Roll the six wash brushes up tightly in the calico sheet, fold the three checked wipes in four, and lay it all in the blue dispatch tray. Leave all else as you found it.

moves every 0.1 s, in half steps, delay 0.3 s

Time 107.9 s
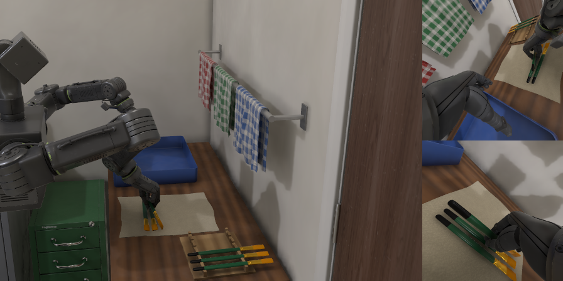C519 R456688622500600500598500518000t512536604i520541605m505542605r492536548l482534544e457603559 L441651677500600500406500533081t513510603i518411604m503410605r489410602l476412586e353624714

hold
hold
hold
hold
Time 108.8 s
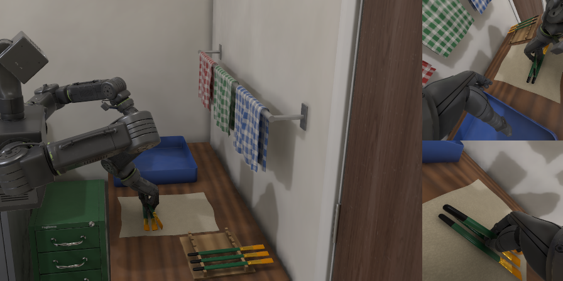C519 R455690623500600500599500515000t512536604i520541605m505542605r492536548l482534544e457605561 L441651677500600500406500533081t513510603i518411604m503410605r489410602l476412586e353624714

R497498505498506504500t500499500i500502500m500502500
R497498505499506502500t500501500i500499500m500499500
R496498503501506503500t500501500i500501500m500500499
Rt500500499i501504500m500502499
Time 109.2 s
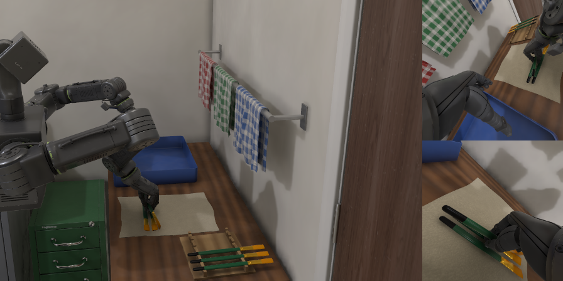C519 R455690624498600500599502511000t512534605i520542605m505542605r492536548l482534544e456604563 L441651677500600500406500533081t513510603i518411604m503410605r489410602l476412586e353624714

Rt500494499i501510500m500508500r500500501l500500501
Rt500495500i500508500l500499503
Rr500498505
Rt500498500i499502500m500502500l500500503
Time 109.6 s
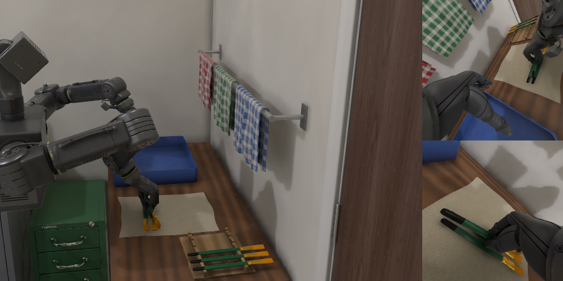C519 R454690625496600500600504508000t512534604i521544605m505544605r492536548l482534544e456604564 L441651677500600500406500533081t513510603i518411604m503410605r489410602l476412586e353624714

Rt500498500m500502500r500500503
Rr500500503
Rr500500502l500500501
Rt500498500i500502500m500502500
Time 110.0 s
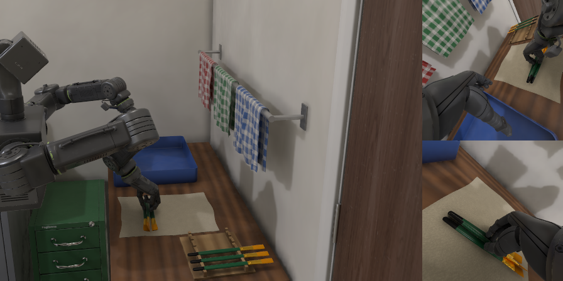C519 R454690625496600500600504508010t512528604i520551605m505551605r492534553l482534548e456604564 L441651677500600500406500533081t513510603i518411604m503410605r489410602l476412586e353624714

Rr500500501
Rt500498500i500503500m500502500l501499501
Rt501498500m500502500
Ri500502500
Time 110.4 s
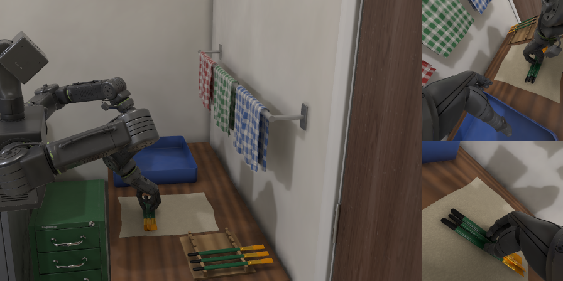C519 R454690625496600500600504508013t512526604i520552605m505553605r492534555l481534549e456604564 L441651677500600500406500533081t513510603i518411604m503410605r489410602l476412586e353624714

hold
Rt500497500i500502500m500502500
hold
Rt500498500
R499496497
R499490497
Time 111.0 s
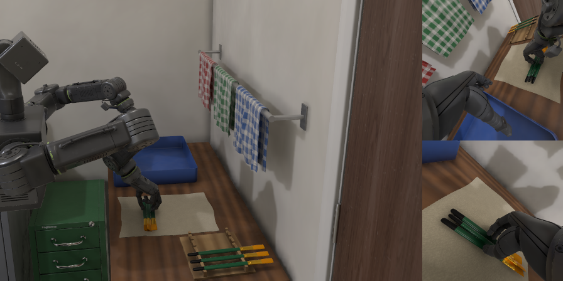C519 R454690625496600500600504508020t513523604i520556605m505556605r492534555l482533550e456604564 L441651677500600500406500533081t513510603i518411604m503410605r489410602l476412586e353624714

R501482498e496484500
R502474496i500501500e492472498
R503468493500498500500e493468492
R505466489500496500500
